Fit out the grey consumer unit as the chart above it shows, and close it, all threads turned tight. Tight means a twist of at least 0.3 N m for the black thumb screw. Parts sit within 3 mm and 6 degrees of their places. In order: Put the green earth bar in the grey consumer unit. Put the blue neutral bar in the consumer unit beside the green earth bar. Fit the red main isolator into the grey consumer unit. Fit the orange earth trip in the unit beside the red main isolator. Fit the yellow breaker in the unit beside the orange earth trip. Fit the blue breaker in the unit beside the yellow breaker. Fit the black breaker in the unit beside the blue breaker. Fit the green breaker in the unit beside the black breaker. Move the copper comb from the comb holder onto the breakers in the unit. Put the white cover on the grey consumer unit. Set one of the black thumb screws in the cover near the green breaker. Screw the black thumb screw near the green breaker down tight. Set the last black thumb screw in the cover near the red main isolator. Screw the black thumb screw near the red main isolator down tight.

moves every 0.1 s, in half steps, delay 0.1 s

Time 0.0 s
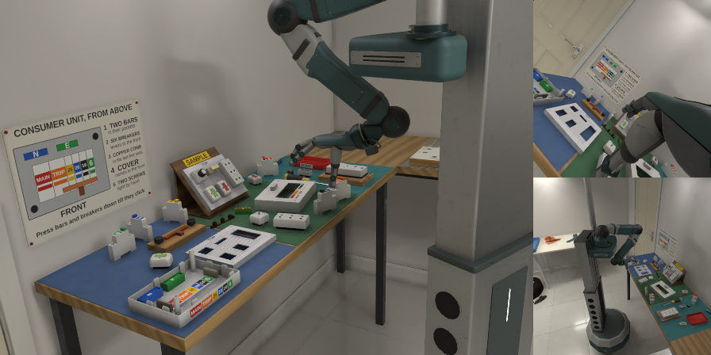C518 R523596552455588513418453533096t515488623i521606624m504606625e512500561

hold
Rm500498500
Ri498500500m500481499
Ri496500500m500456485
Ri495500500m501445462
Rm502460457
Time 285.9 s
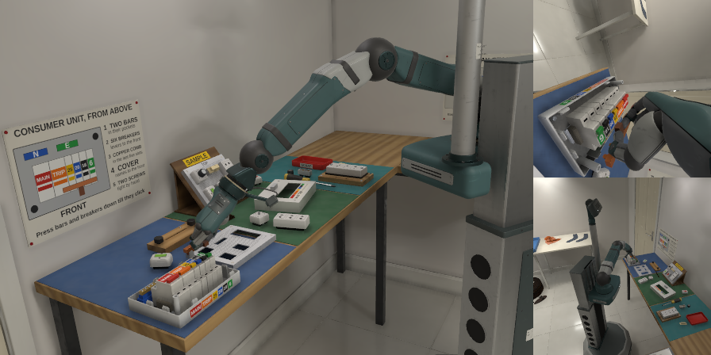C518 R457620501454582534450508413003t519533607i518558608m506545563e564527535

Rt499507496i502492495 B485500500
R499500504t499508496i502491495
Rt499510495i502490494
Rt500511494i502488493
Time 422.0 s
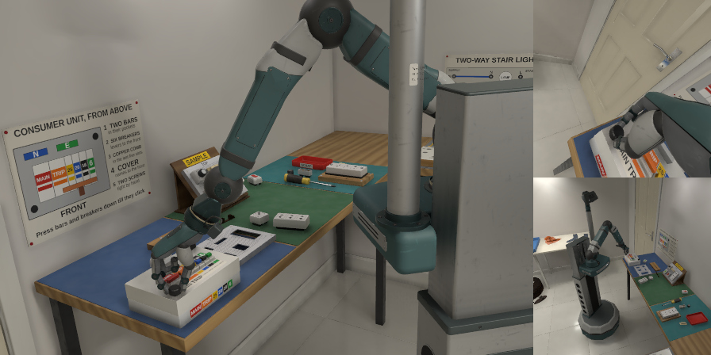C518 R445626471499600494400500504005t508534623i517563624m506545563e526503479

R499498506484524500500t522546470i510457474
R499498506480526503500
R499500506480526503500
R499500504486518502500
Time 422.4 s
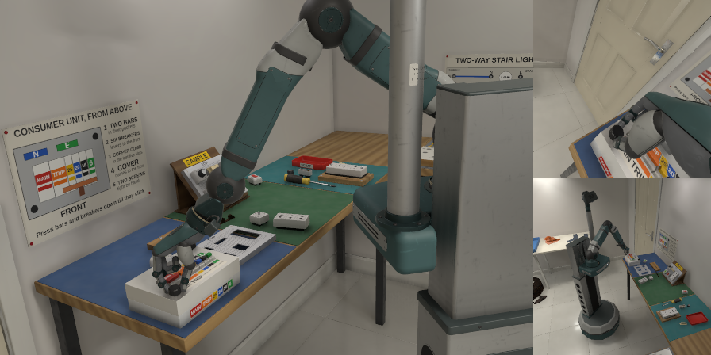C518 R445626471496599483402500519005t509534623i516563624m506545563e526503479

hold
hold
R499500504490512503500
R501500506483522507500
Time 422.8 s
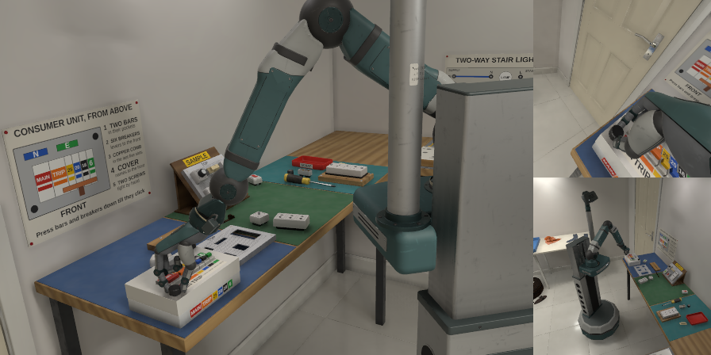C518 R445626471495598479403500525005t508534623i516563624m506545563e526502480

R501500506481526507500
R499500506481524507500
R499500504487516506500
Ri511459475
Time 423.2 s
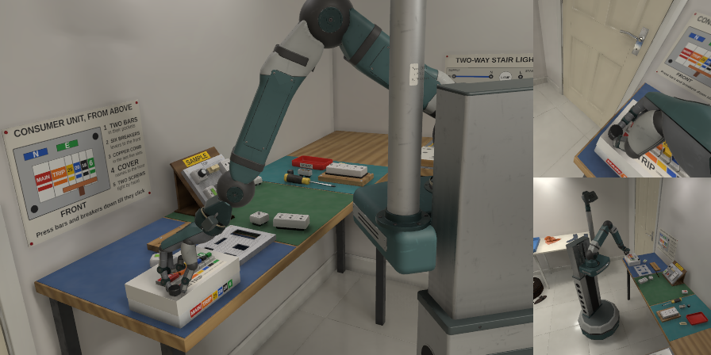C518 R446626472486594469409500540003t511535623i515562624m506545563e526503480

hold
hold
Rt512525490i504477491
Rt499500500i500499500
Rt500498500i500502500
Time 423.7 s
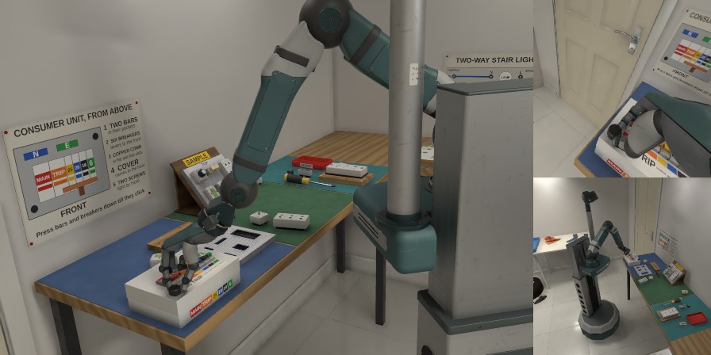C518 R446626472485594468409500541005t510533623i515563625m506545563e526503480

Rt502497500i500504500
Rt504490500i500509500m500500502
Rt507489501i500510501m500500504
Rt508490501i500504501m500500506
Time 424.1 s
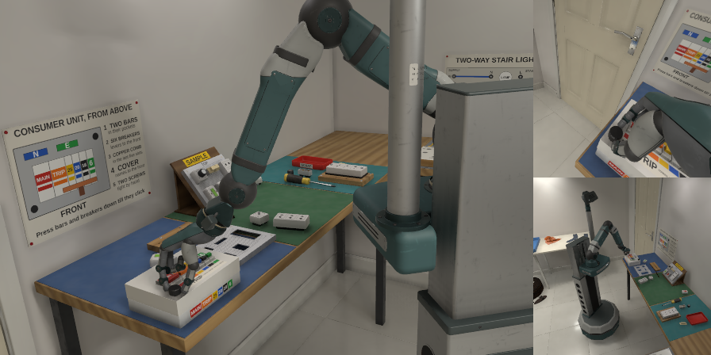C518 R445626472485593468409500542016t510526623i515569625m506545564e526503480

Rt504497501m500500506
R500500500510488497500t501501501m500500506
R497498496529464490500m500499505
R495498493540448486500t499502500
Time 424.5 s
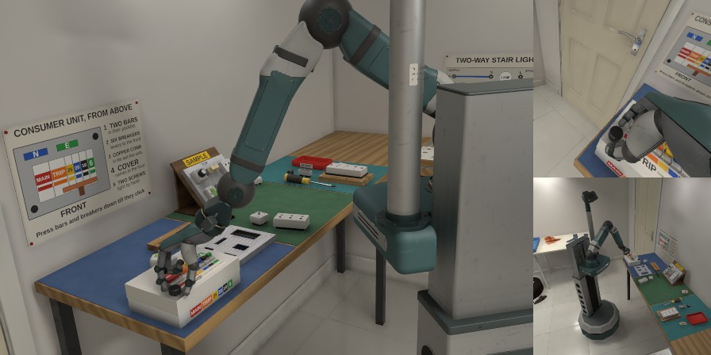C518 R445626472489595472406499535022t516521624i515572626m507544572e526503480

R497498490545440490500
R501500490544438496500
R503498490543438502500
R503500492544440508500
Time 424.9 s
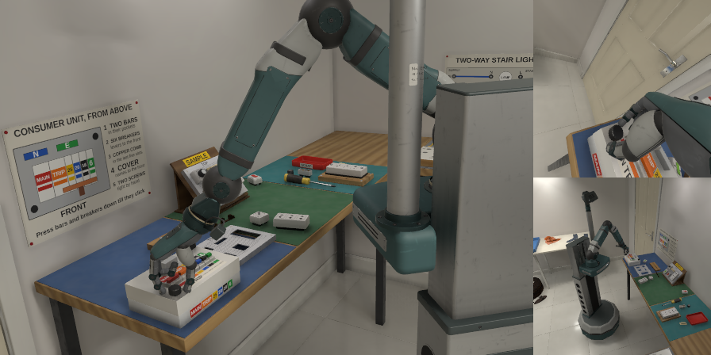C518 R445626471498600507401500485020t515522624i515571626m507544574e526502478

R505502491544440512500
R507502493545442516500
R507502493544444524500
R507502495535458521500
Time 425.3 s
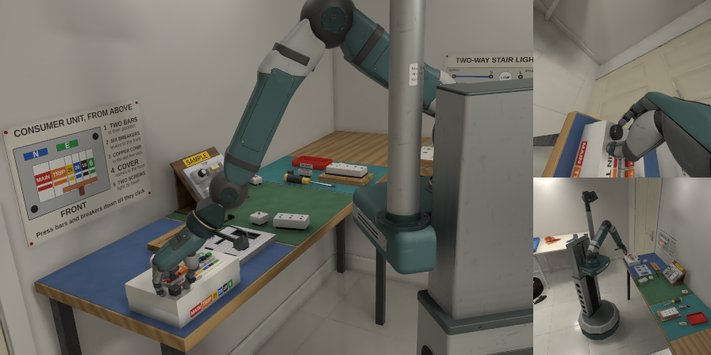C518 R445626471476591535417499444020t515522624i515571626m507544574e526502475

R504502497518480510500
hold
hold
hold
Rt500505500i500494500
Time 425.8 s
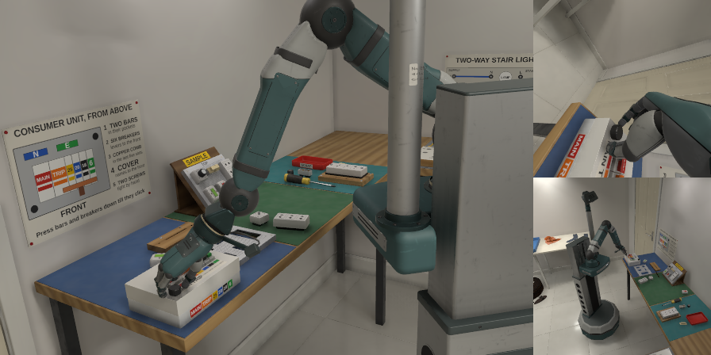C518 R446626470469587539422500437020t515522624i515571626m507544574e526503475

hold
Ri500494500
Rt500504500i500494500
Rt500504500i500499500
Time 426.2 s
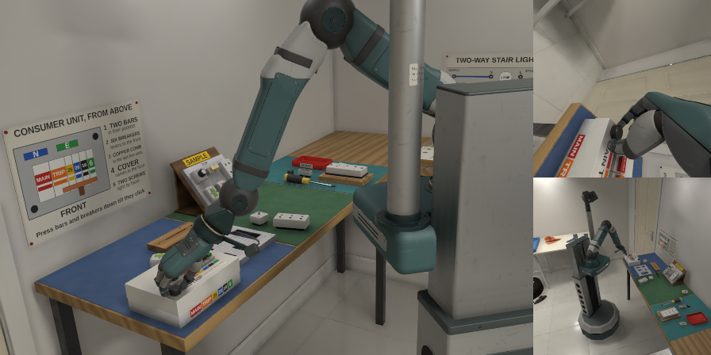C518 R445626470469587539422500437013t515527624i515566626m507544574e526503475

Rt500504500
Rt501508498i502488497
Rt503527490i505468487m500500498
Rt505542477i509454473m500500497
Rt506546472i510452468m500500497
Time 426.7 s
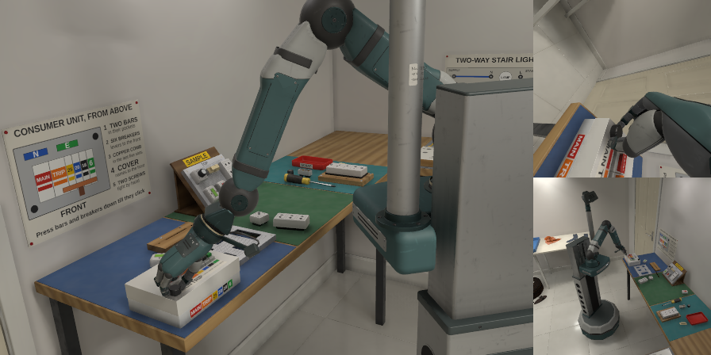C518 R445626471469587539422500437007t516531624i516563626m507544573e526503475

Rt506546472i510452467m500500497
Rt507545473m500500497
R500498498496504499500m500500497
R500498498491510493500m500500497
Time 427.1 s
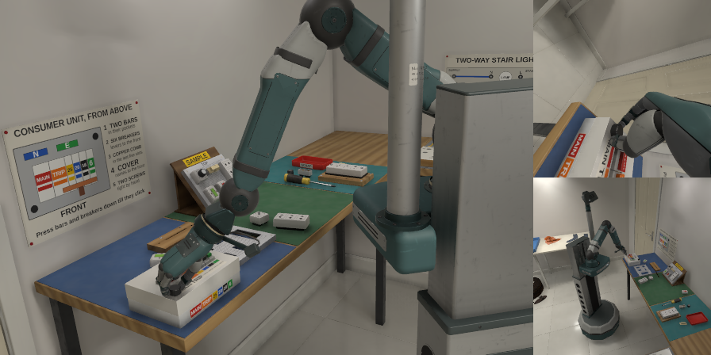C518 R445627471470587538421500438006t515533624i515564625m507544568e526503475

R498498500486514490500
R498496500484518490500m500500497
R498496500484518490500
R496496501485518492500m500500497
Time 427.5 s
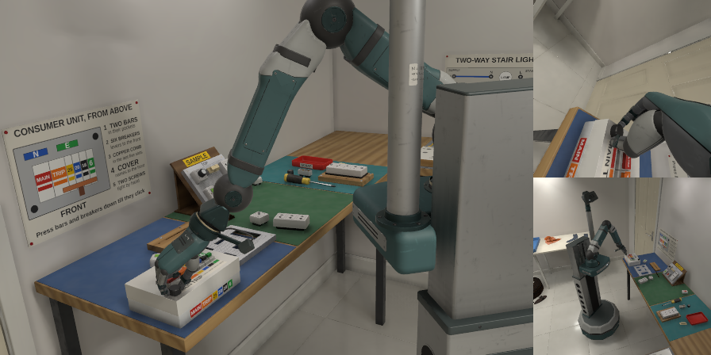C518 R445627471479592533415500447006t513533624i515564625m507544565e526502476

R496496503485520492500
R498496502485520492500
R498496502485520492500
R497496505485520494500
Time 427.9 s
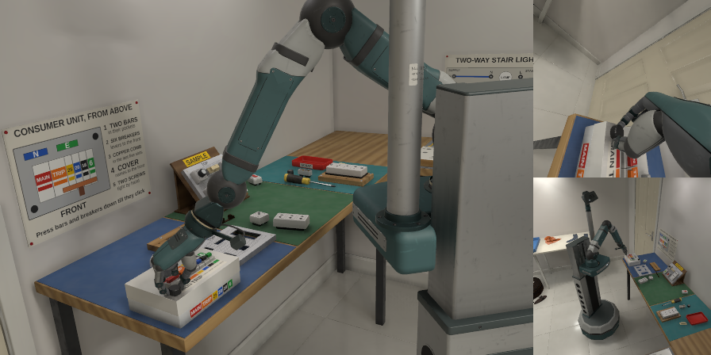C518 R445627471489596525409500460006t510533623i516563625m507544563e526502476

R499496504485520494500t514545472i511452469m500501499
R499496504485522494500
R499496504485522496500
R499496504485520496500
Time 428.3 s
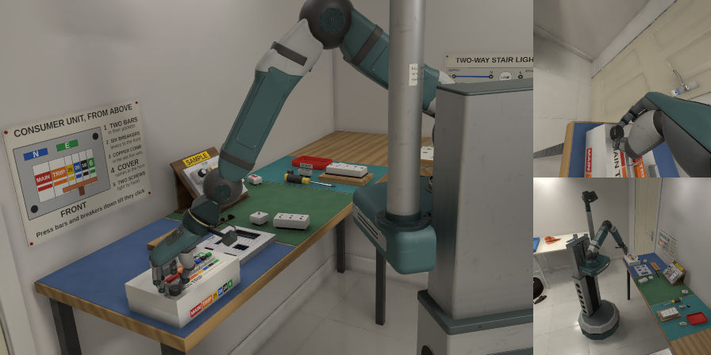C518 R445627470496599515403500474006t508533623i516562625m507545562e526503477

R499496506490516497500
Rt519545472i511453470
R499498504498504498500
hold
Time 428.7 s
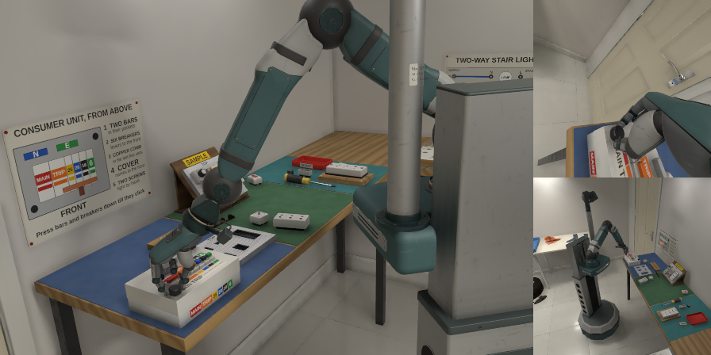C518 R445627470498600509401499483005t507533623i516562625m507545562e526503477

hold
R499498506492512497500t520545471i511454470
R499496508483524496500
R499498508479530497500
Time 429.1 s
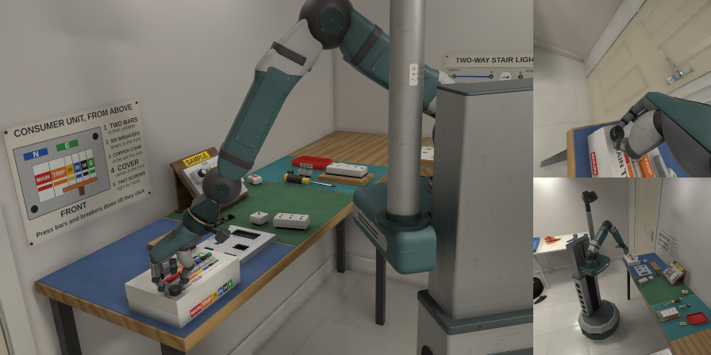C518 R445627470499600505401499489005t506533623i516562625m507545562e526503478

R499498508480530499500t522546471i511454471
R501498508488518500500
Rt525545471i511455471
hold
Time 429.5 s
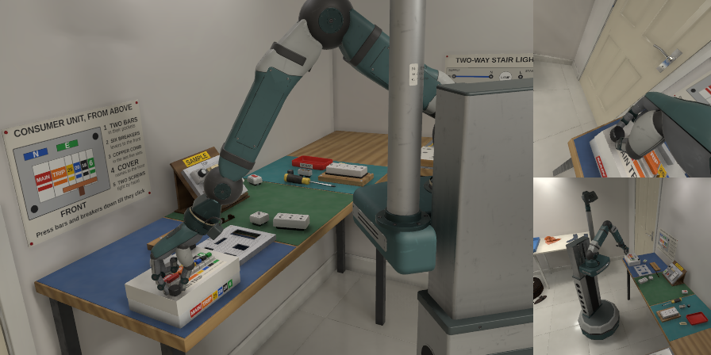C518 R445627470499600494400499504004t504534622i516562625m507545562e526503478

Rt526545470
R501498506498506498500
R501498508488518500500
R501498510480528501500
R501498508484522502500i511455472
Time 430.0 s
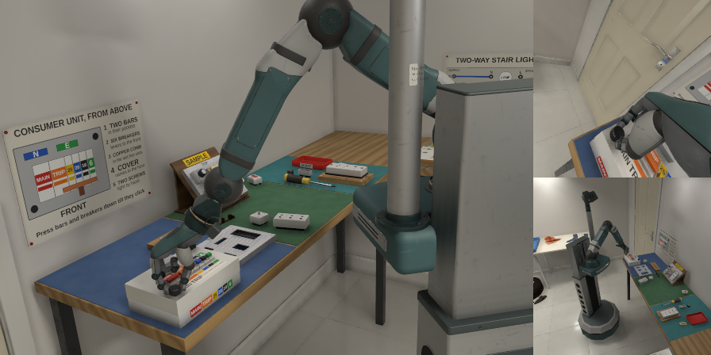C518 R445626471498599489401499512004t505534622i516562625m507545562e526503479

hold
Rt522543472
hold
Rt518536481i508464482
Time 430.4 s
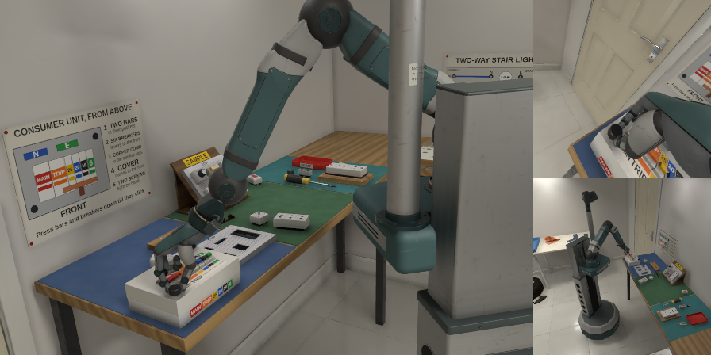C518 R445627472496599484402499519003t509536622i515562625m507545562e526503479

Rt507513496i502487496
Rt500499500i500501500
Rt501498500i500504500
Rt502496500i500505500
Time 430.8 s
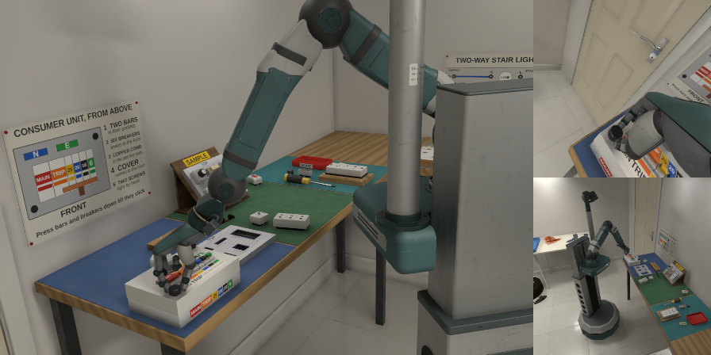C518 R445626471496599484402499519007t506532622i515564625m507545562e526503479

Rt507487501i500512500m500499505
Rt510486501i500509500m500499506
Rt508490501i500504500m500500506
R500500502t503498501m499500506
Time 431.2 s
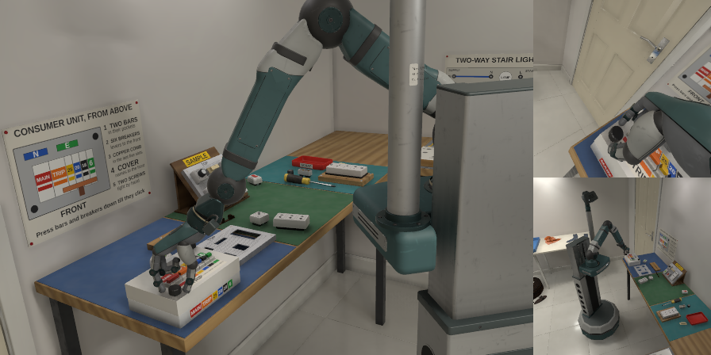C518 R445626471496599484402499519025t515519623i515574625m507544568e526502479

Rm499500506
hold
Rt500501500m500500502
R502500500t500501500
R502500498502496500500
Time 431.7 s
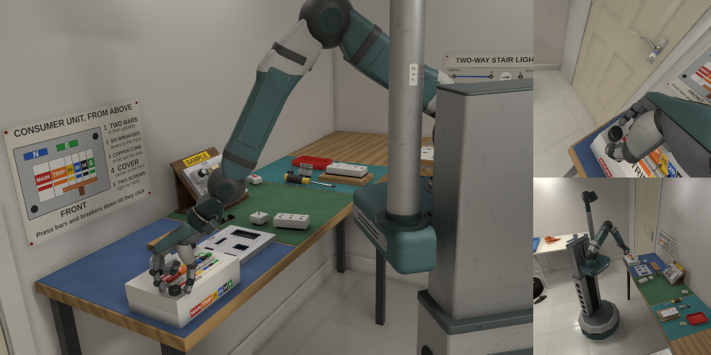C518 R445626472496599484402499519023t515520624i515573625m506544574e526503479

R508500489520472497500
R516500482534450497500
R517500490526462498500
R516498500510486499500
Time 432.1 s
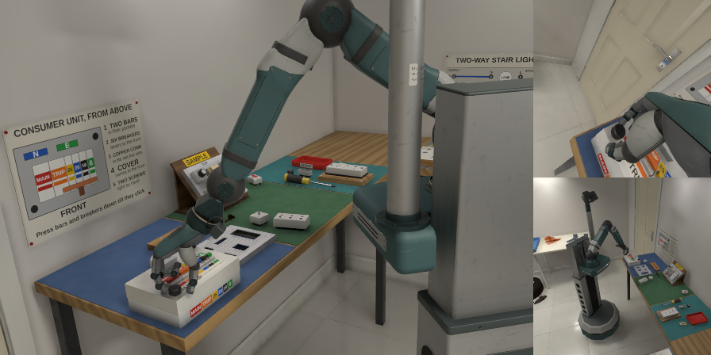C518 R447626470499600497400499499023t515520624i515573625m506544574e527502478

R515498504
R515500504
Ri500494500
Ri500491499
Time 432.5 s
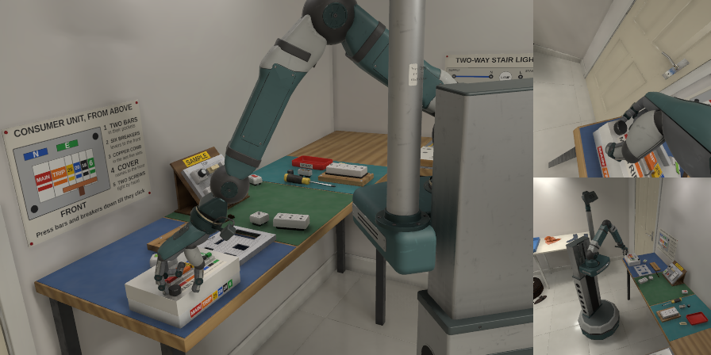C518 R449626470500600502400500493026t515520624i515580626m506544574e528501478

Ri500488499
Ri500487499
Ri500486499
Ri501485498
Ri501484498
R509502505i501483497
R513502504i501482497
R517502506i501481497
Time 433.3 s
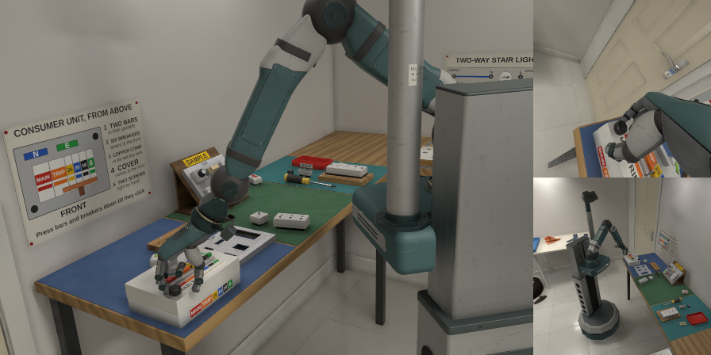C518 R449626470499600502400499493026t515520624i515579626m506544574e528500478

R521502507
R521502507i502478496
R520502509500500498500i502475496
R516502512i503473495
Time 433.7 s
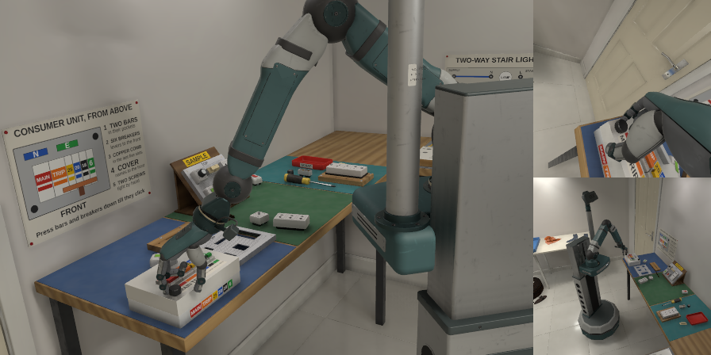C518 R450626470499600502400499492027t515520624i515583626m506544574e529500478

R514502512500502498500i503471494
R514502512500502498500i502469493
Ri502468493
Ri502467492
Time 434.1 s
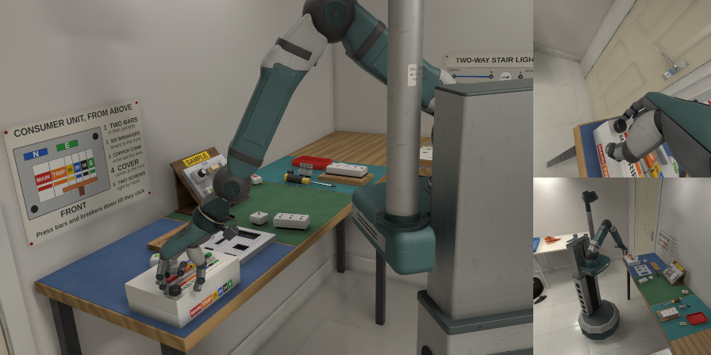C518 R450626471499600503400499492026t515520624i516580626m506544574e528500478

Ri503466491
Ri503465491
R518502512i503464490
Ri503463490
Ri504462489
Ri504462489
hold
Ri502462488
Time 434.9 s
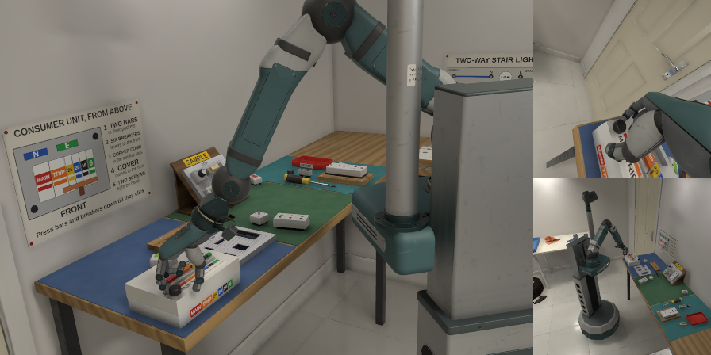C518 R449626471499600503400499492026t515520624i517579626m506544574e528500478

hold
hold
hold
R520502515
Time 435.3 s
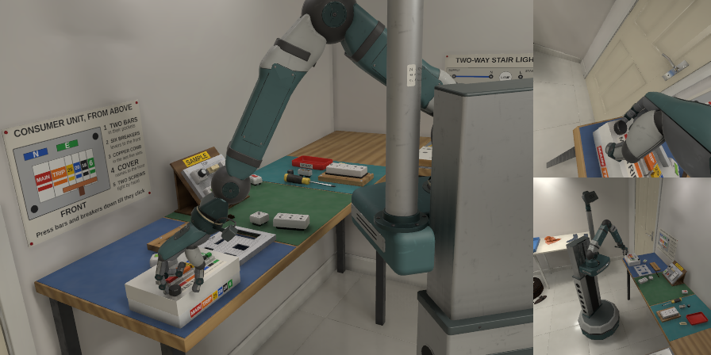C518 R449626470499600503400499492025t515520624i513578625m506544574e528500478

R519502518
hold
Rm500500501
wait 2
R505502509t500498500i506466489
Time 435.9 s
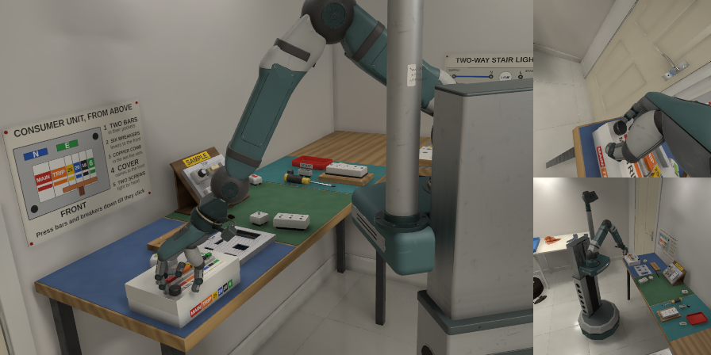C518 R449626470499600503400499492025t515521624i513577625m506543574e528500478

R490500503
R487500506
R489496508i503474491
R499486506i502481493
